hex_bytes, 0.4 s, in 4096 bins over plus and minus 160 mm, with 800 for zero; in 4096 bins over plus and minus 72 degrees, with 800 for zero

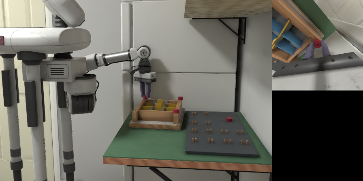R 47 332 1668, 3 100 5, -74 -1 67, 24. Base. Camera 1303, 0 18 98, 100 1 0

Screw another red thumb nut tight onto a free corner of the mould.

7FF7F78067FE7FCB65A46800800800
